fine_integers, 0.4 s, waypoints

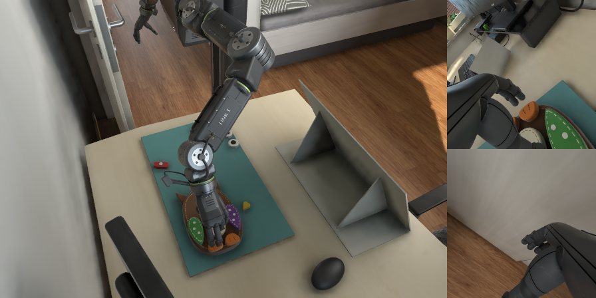R 161 -426 689, -28 2 -96, 96 -1 -28, 81, tips 13 -10 103, 18 89 104, 3 90 105, -11 90 102, -24 88 86. L 254 780 820, 0 1 -100, 5 -100 -1, 62, tips 13 -1 104, 20 -76 104, 5 -76 104, -8 -33 56, -18 -33 50. Base. Camera 372 1176 1571, -25 -63 -74, -93 36 0
16060,-42610,68886,-20713,-20530,2750,8060,1255,-1037,10329,1775,8900,10427,331,8963,10528,-1055,8992,10217,-2366,8786,8575,25406,78006,81993,-31335,-771,11,6206,1266,-102,10360,1995,-7566,10446,511,-7570,10431,-821,-3348,5551,-1785,-3277,4988,0,0,0

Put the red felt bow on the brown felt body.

16028,-42712,68812,-20707,-20525,2736,8060,1252,-1034,10329,1776,8898,10428,330,8961,10529,-1056,8989,10218,-2367,8783,8577,28353,60486,82385,-30835,5776,22,5502,1264,-522,10470,1968,-7321,10562,512,-7309,10547,-829,-3364,5534,-1747,-3286,4951,0,-2,-3
